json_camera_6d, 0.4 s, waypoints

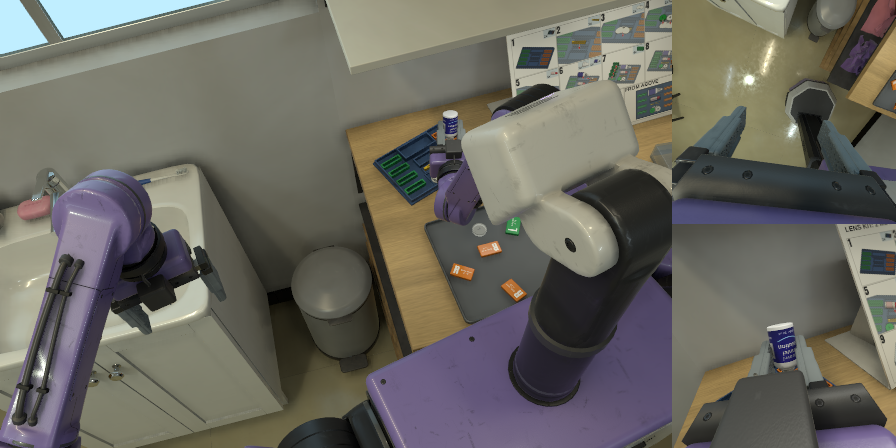R 250 -210 1201, 6 -81 58, 99 -3 -15, 31. L -205 107 724, 14 56 82, 91 -40 12, 94. Base. Camera 1827, -14 -56 -82
{"right": {"position": [0.250, -0.210, 1.201], "rotation": [-0.138, -0.585, -0.799, 0.988, -0.029, -0.149], "gripper": 0.031}, "left": {"position": [-0.205, 0.107, 0.724], "rotation": [-0.392, -0.727, 0.564, 0.909, -0.400, 0.116], "gripper": 0.094}, "base": [0.000, 0.000, 0.000]}

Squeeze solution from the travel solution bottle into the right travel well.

{"right": {"position": [0.250, -0.210, 1.201], "rotation": [-0.138, -0.585, -0.800, 0.988, -0.029, -0.149], "gripper": 0.001}, "left": {"position": [-0.205, 0.107, 0.724], "rotation": [-0.392, -0.727, 0.564, 0.909, -0.400, 0.116], "gripper": 0.094}, "base": [0.000, 0.000, 0.000]}
